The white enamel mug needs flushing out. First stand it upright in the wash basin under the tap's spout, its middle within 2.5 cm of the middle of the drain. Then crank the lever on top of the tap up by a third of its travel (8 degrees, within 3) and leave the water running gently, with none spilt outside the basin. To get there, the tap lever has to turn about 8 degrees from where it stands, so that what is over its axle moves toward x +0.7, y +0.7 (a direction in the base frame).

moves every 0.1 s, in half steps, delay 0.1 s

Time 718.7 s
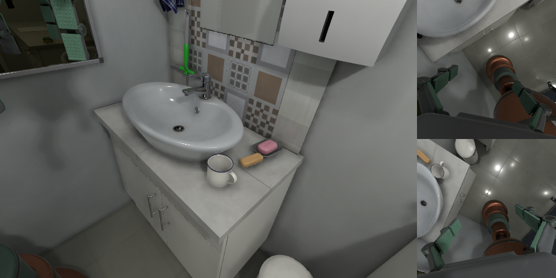C536 R457523309500600500498500400138e429469227 L402533383500600500498500400138e350470453

hold
L513500501501494499500
L531500505503486497500
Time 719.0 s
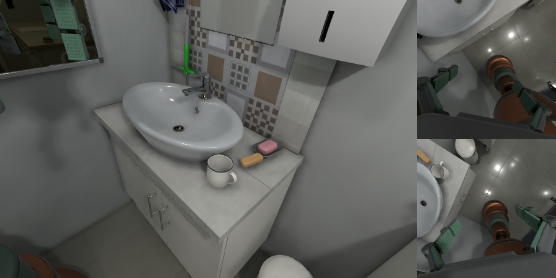C536 R457523309500600500498500400138e429469227 L402533383500600500499500400138e351470453

L560502509505474494500
L587504512508464494500
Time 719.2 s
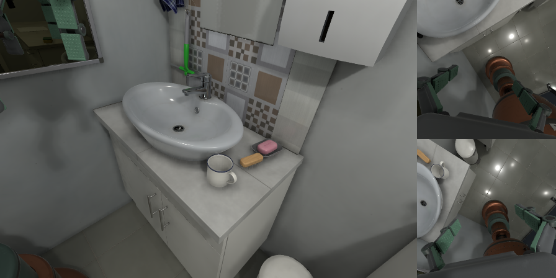C536 R457523309500600500498500400138e429469227 L405533384501600501504501400138e355474454

L605504516510456493500
L614504516511452491500
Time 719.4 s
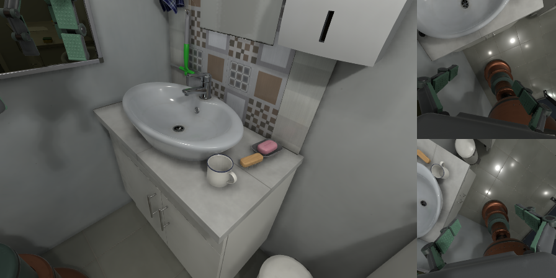C536 R457523309500600500498500400138e429469227 L415534386503600504518503402138e363480454

L617504516512450490500
R497498497 L615504514512450490500e594528470
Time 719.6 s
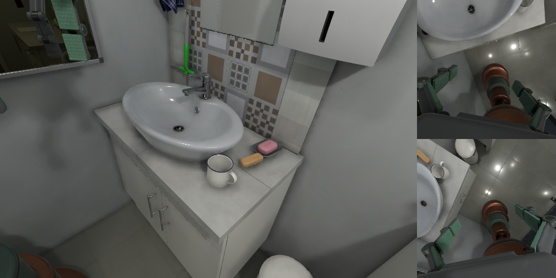C536 R457523309500600500498500400138e429469227 L422534387504600506528505404138e371485453

L617504513514450488500e588514467
L616504510514450488497e579492465
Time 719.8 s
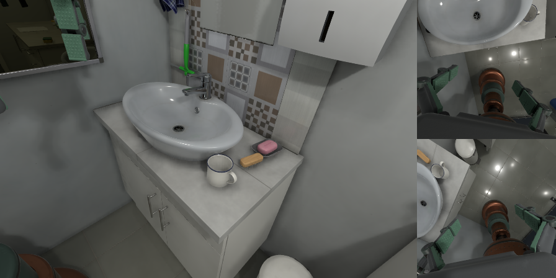C536 R457523309500600500498500400138e429469227 L431535388505599510540507409138e378487450

L615504506514450488500e579482459
L615506503512450487495e578482455
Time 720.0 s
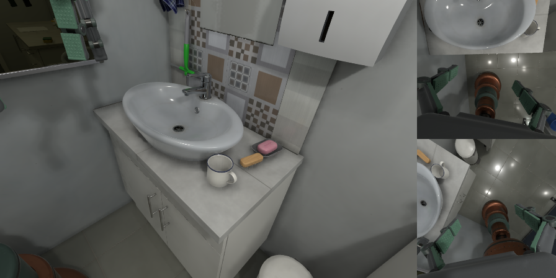C536 R457523309500600500498500400138e429469227 L439535388506599514552509415135e384486447

L615506497512450487500e579482450
L614508494511450488500e577478446
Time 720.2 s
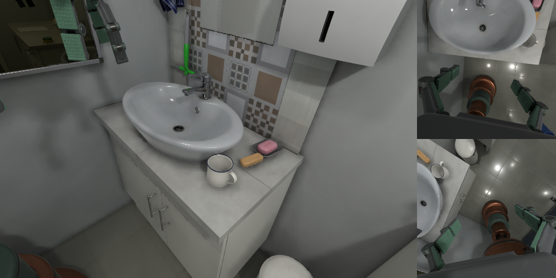C536 R457523309500600500498500400138e429469227 L448536388506598518563510423133e391485443

R500500500 L613508490511450488500e578474439
L613508487511450488495e578474434
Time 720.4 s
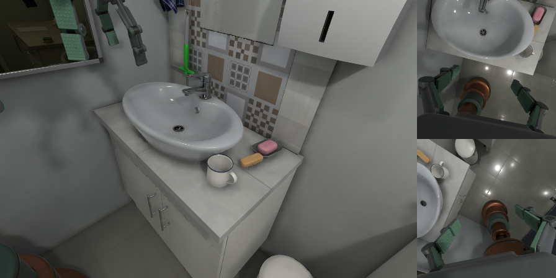C536 R457523309500600500498500400138e429469227 L459537388505597523575511435132e397483439

L611508483512450487500e582484426
L610510479512450487494e579480421
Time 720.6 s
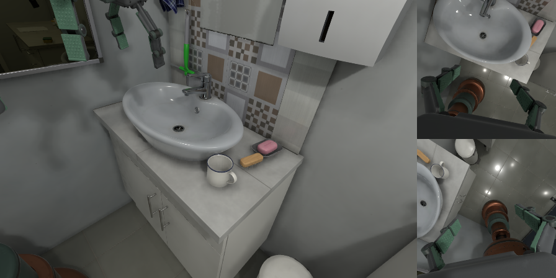C536 R457523309500600500498500400138e429470227 L465537387505597525582511443128e403482433

L609512473512450487500e582484412
L608512469512450487495
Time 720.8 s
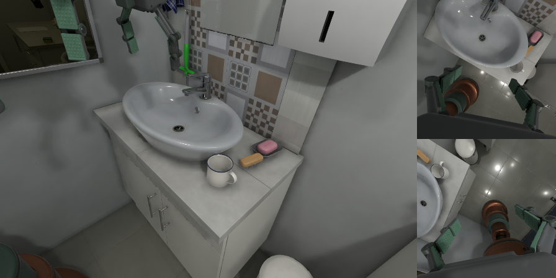C536 R457523309500600500498500400138e429470227 L476538385503595530590510458123e410480427

L608512466512450487500
L606514462512450487494
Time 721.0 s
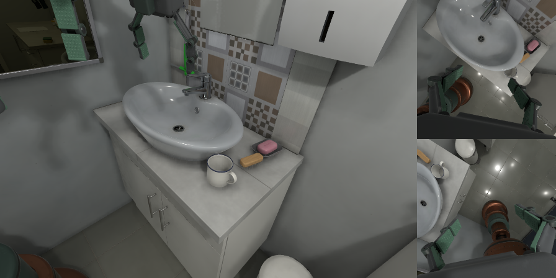C536 R457523309500600500498500400138e429469227 L482539383502595532594509468120e416480419

L606516457511450488500
L604516452511450488494
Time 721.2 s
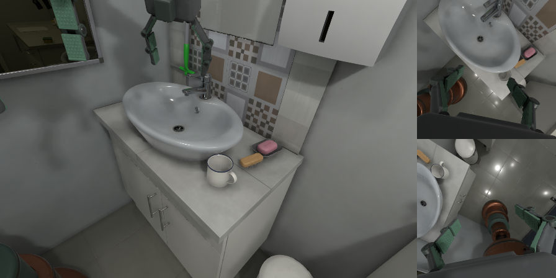C536 R457523309500600500498500400138e429469227 L490540380500593536598507481115e422481410

L601516450511452488500
L599516450511454488497
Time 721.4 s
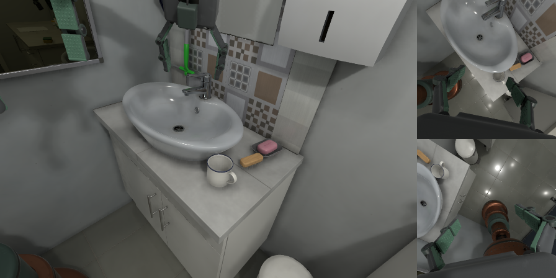C536 R457523309500600500498500400138e429469227 L498541376497592538600506495110e428482399

L583514455511460488500
L565512465510468490500
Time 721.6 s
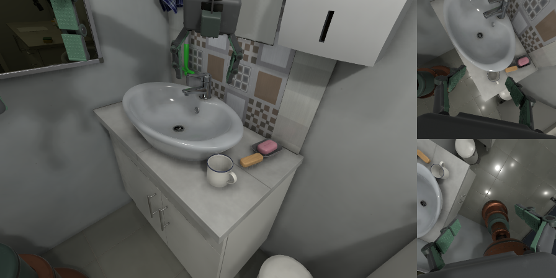C536 R457523309500600500498500400138e429469227 L505543372494592540600504507108e432483387

L542506479507480493500
L524504489
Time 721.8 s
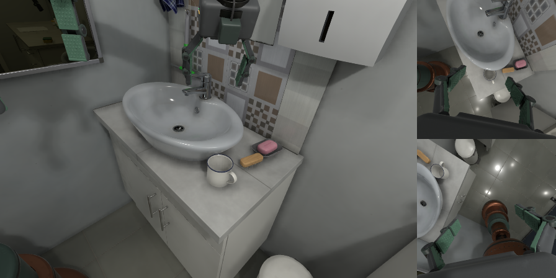C536 R457523309500600500498500400138e429469227 L510543370492591542599501515108e434484377

hold
hold
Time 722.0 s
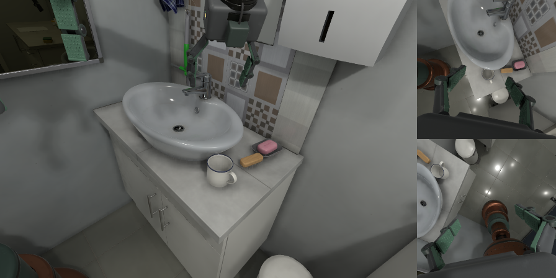C536 R457523309500600500498500400138e429469227 L510544369493591542599501516108e435484374

hold
hold
